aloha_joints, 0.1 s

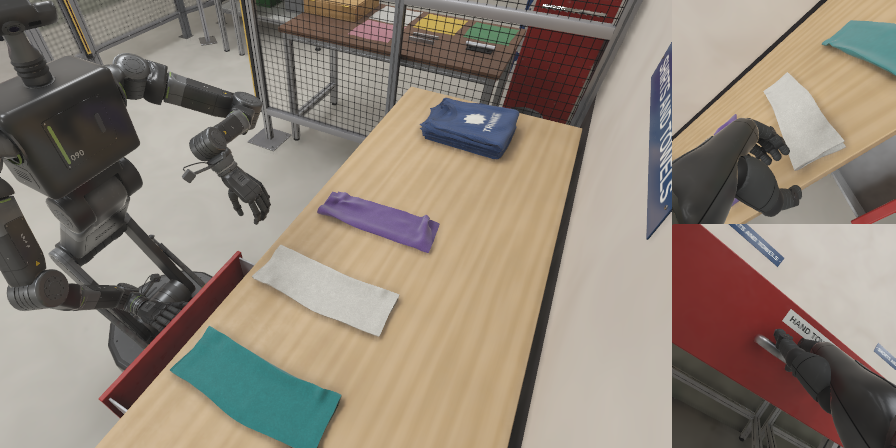R joints 24 18 -118 61 -60 -95 145, 326 -129 638, 78 1 -62, 62 0 78, 0, tips 65 95 80, 23 80 105, 5 84 111, -13 79 106, -36 101 104. L joints 55 39 -63 121 33 -92 66, 448 128 962, 0 -1 -100, -100 1 0, 42, tips 15 -18 124, 21 -75 125, 4 -76 125, -12 -76 122, -28 -78 109. Torso joints 347. Base. Camera 1052 -459 1761, -34 61 -72, 88 48 0
[0.965, 0.684, -1.092, 2.106, 0.584, -1.602, 1.153, 0.44, 0.015, -0.018, 0.124, 0.021, -0.075, 0.125, 0.004, -0.076, 0.125, -0.012, -0.076, 0.122, -0.028, -0.078, 0.109, 0.416, 0.316, -2.064, 1.063, -1.051, -1.652, 2.527, 0.00, 0.065, 0.095, 0.080, 0.023, 0.080, 0.105, 0.005, 0.084, 0.111, -0.013, 0.079, 0.106, -0.036, 0.101, 0.104, 0.347, 0.000, 0.000, 0.000]

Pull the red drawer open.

[0.966, 0.684, -1.092, 2.106, 0.585, -1.603, 1.153, 0.44, 0.015, -0.018, 0.124, 0.021, -0.076, 0.125, 0.004, -0.076, 0.125, -0.012, -0.075, 0.122, -0.028, -0.077, 0.109, 0.370, 0.328, -2.039, 1.076, -1.097, -1.676, 2.519, 0.00, 0.064, 0.096, 0.079, 0.023, 0.079, 0.105, 0.005, 0.084, 0.111, -0.013, 0.078, 0.106, -0.036, 0.100, 0.104, 0.347, 0.000, 0.000, 0.000]
